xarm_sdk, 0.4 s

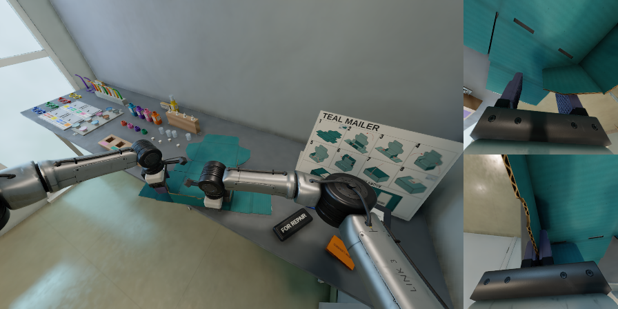R 498 53 804, 0 0 -100, 99 -15 0, 2. L 585 276 811, -1 0 -100, -98 -20 1, 60. Head 0 47. Camera 240 0 1351, 68 0 -73, 0 -100 0
right.set_servo_cartesian([498.0, 53.1, 803.9, 179.8, 0.2, 81.5])
right.set_gripper_position(20)
left.set_servo_cartesian([584.6, 275.8, 810.6, 179.7, 0.0, -78.6])
left.set_gripper_position(546)
head.move(-0.1, 47.0)

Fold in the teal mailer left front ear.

right.set_servo_cartesian([497.2, 53.1, 803.9, 179.9, 0.2, 82.3])
right.set_gripper_position(3)
left.set_servo_cartesian([592.8, 235.4, 811.4, 179.6, 0.3, -62.4])
left.set_gripper_position(545)
head.move(0.1, 47.0)
